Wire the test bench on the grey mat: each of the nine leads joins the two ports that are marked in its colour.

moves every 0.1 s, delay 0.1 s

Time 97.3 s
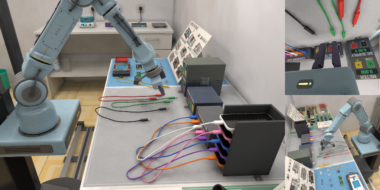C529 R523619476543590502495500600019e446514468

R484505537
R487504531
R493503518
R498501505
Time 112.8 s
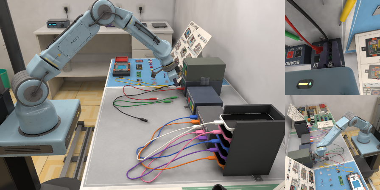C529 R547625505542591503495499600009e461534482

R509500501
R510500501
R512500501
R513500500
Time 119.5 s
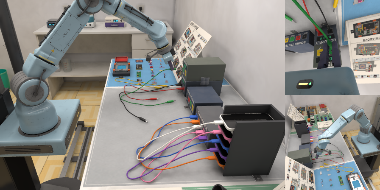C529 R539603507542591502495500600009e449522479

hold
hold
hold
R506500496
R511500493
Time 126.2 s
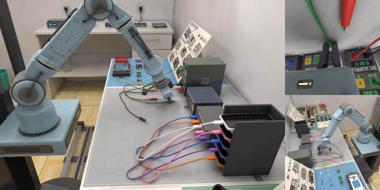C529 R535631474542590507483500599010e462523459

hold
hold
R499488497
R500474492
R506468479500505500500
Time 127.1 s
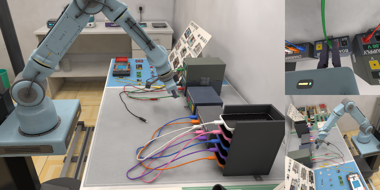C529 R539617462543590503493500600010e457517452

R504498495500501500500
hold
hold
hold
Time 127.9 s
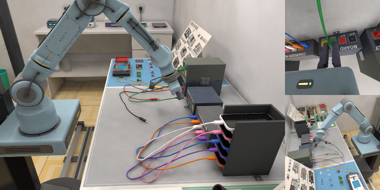C529 R543618457542591502495500600010e459519450

R504514500
R505512500
R506507500
R507503500
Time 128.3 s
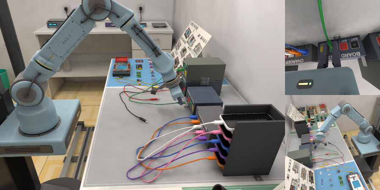C529 R545624457542591502495500600010e463523450

R506501500
R506501500
R506500500
R507499500
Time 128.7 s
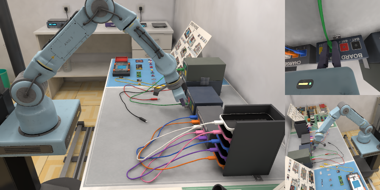C529 R548625458542591502495500600010e466525450

R508500500
R508500500
R508500500500499500500
R509500501
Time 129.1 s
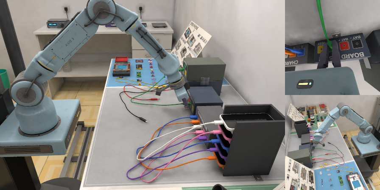C529 R550625458542591502495500600010e467526450

R510500501
R511500501500500499500
hold
hold
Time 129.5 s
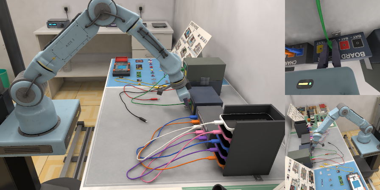C529 R551625458540592502495499600010e468527450

R505500500
R500500500
R499500500
hold
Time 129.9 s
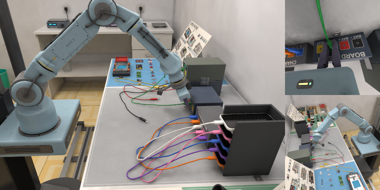C529 R551625458541591503495499600010e467527450

hold
R499499500500500500510
R499499500500500500508
hold
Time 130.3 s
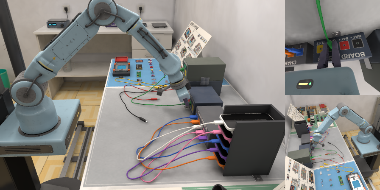C529 R551625458542591503495499600012e467526450

hold
hold
hold
R493487501
R484476504
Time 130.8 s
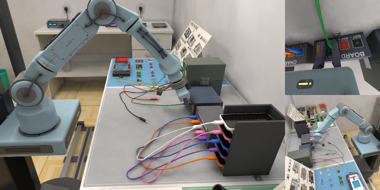C529 R551624458542591503495499600018e467526450

R470477512
R460488521
R455497527
R455503528
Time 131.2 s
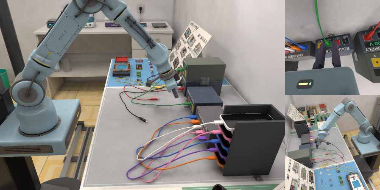C529 R537616464542591503495499600018e456517453

R456507528500501500500
R457507528
R461507525
R469506520
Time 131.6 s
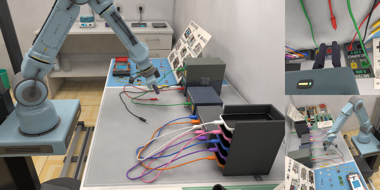C529 R517619476542591502495499600018e444512464

R483503511
R494501504
hold
hold
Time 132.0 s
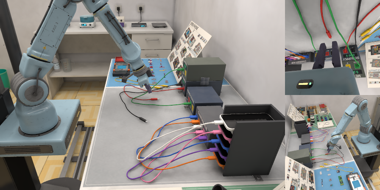C529 R511620480542591502496499600018e439510469

hold
R504506499
R508513498500499500500
R509516498
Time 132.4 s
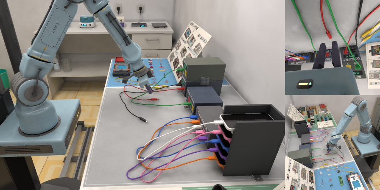C529 R512622480542591502495499600018e440511469

R507515499500499500500
R504512500
R503510500
R501509500
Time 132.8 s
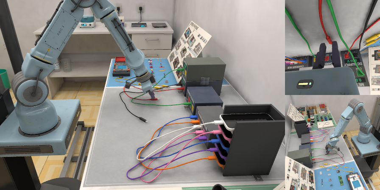C529 R515629479542591503494500600018e447515470

R501508501
R501507500
R501504500
hold
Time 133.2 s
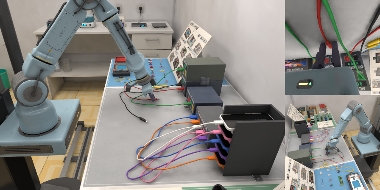C529 R515631480542591503494500600018e449517470

R500501500
R500501500500500500483
hold
hold
hold
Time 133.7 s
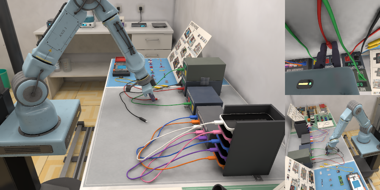C529 R515631479542591503494500600011e449517471

hold
hold
hold
hold
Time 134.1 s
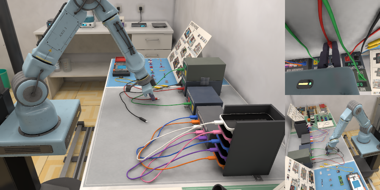C529 R515631479542591503494500600009e449517471

R501487499
R505474496
R519470488
R534476482
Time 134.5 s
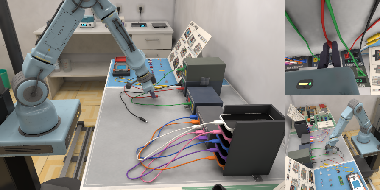C529 R517624478542591503494499600009e447514466

R542482478500501500500
R543486478
R541489480
R533493483
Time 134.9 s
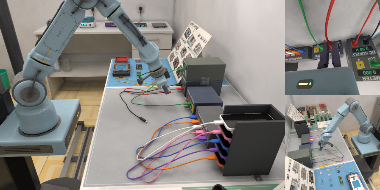C529 R532617470542591502495500600009e452515459

R517496491
R506499497
hold
hold
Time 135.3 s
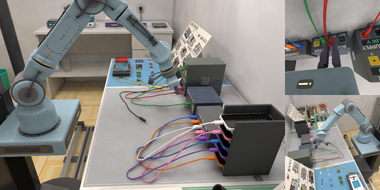C529 R542615466542591503495500600009e457518455

hold
R501505500
R503512500
R505516501
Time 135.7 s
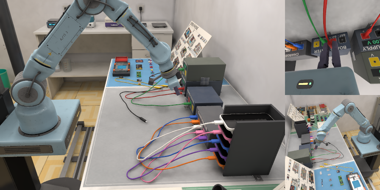C529 R542617466542591502495500600009e458518455

R505516501
R504514500
R505512499
R506508500
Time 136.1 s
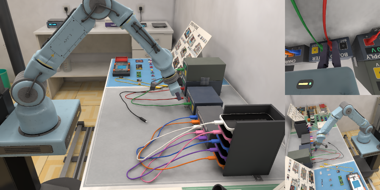C529 R544623466542591503495500600009e462522456

R506503500
R506501500
R506500500
R506500500
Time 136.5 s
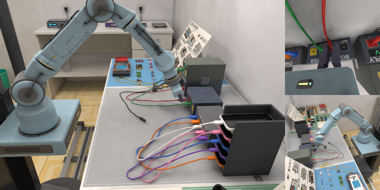C529 R547625466542591503495500600009e464525456

R506499500
R507500501
R508500501
R508500501
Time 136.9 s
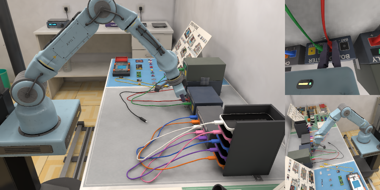C529 R549625466542591502495500600009e466526456

R509500501
R510500501
R510500501
R511500501
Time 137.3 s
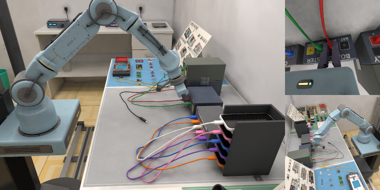C529 R551625466540591502495500600009e467528456

R510500501
R504500501
R499500500
R497500500
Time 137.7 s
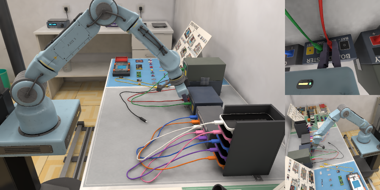C529 R551625466541591502495500600009e467528456

R497500500500500500500
hold
hold
R500500500500500500500
hold
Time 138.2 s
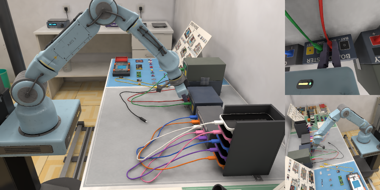C529 R551625466542591502495500600009e467527456

hold
hold
R500500500500500500510
R500500500500500500508
hold
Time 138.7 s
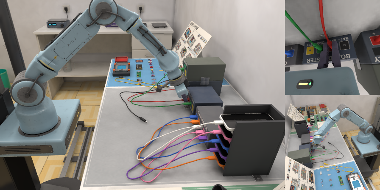C529 R551625466542591502495500600009e467527456

hold
hold
hold
R493487501
R486474505500501500500
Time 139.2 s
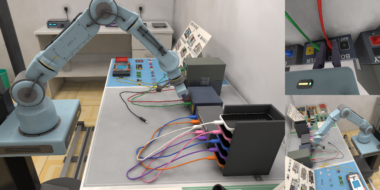C529 R551625466542591503495500600017e465526456

R476470516500504500500
R470475527500508500500
R468479535500511500500
R468483538500513500500
